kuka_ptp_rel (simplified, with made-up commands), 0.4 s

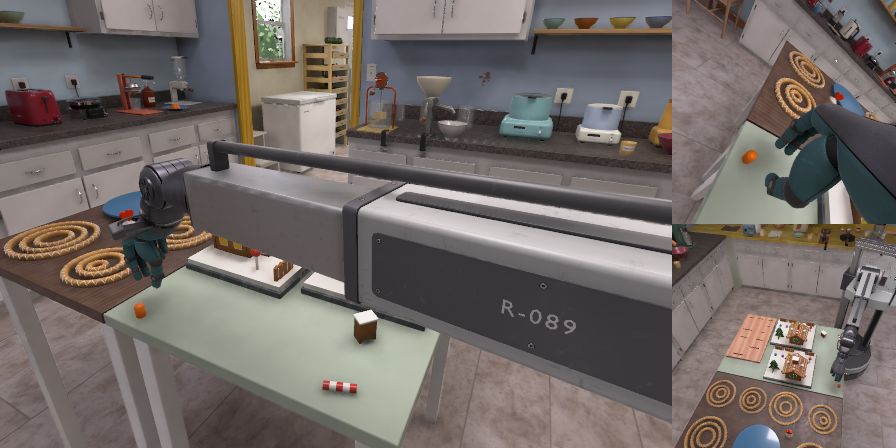R joints -9 87 239 0 -50 -1, 864 152 66, 0 0 -100, 98 18 -1, 33, tips 15 23 122, 24 71 123, 7 72 123, -9 31 78, -18 32 70. Torso joints 687. Base. Camera 186 314 452, 66 -63 -41, -68 -73 1

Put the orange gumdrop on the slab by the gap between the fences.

PTP_REL {A1 -0.78, A2 -2.16, A3 14.2, A4 3.38, A5 2.20, A6 -5.25}
GRIP(33.1)
